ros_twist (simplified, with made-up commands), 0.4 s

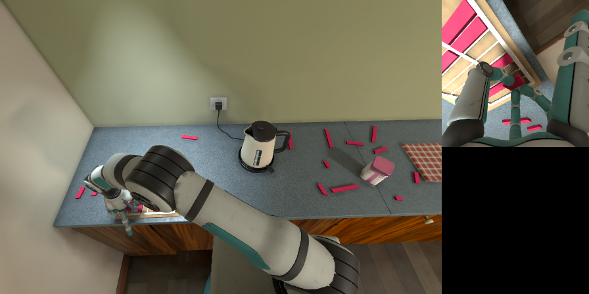R 306 598 43, 0 -1 -100, -9 100 -1, 17, tips 0 -17 133, 110 -35 132, 9 14 132, -9 13 132, -107 -35 134. Base. Camera 14 196 904, 59 3 -81, 6 -100 0

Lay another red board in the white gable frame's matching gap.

twist: {linear: {x: -0.004, y: 0.012, z: -0.033}, angular: {x: 0.00, y: 0.00, z: 0.01}}
gripper: {position: 0.015}
thumb: {thumb_x: 0.000, thumb_y: 0.000, thumb_z: 0.000}
index: {index_x: 0.000, index_y: 0.000, index_z: 0.000}
middle: {middle_x: 0.000, middle_y: 0.000, middle_z: 0.000}
ring: {ring_x: 0.000, ring_y: 0.000, ring_z: 0.000}
little: {little_x: 0.000, little_y: 0.000, little_z: 0.000}
cmd_vel: {linear: {x: 0.000, y: 0.000}, angular: {z: 0.000}}
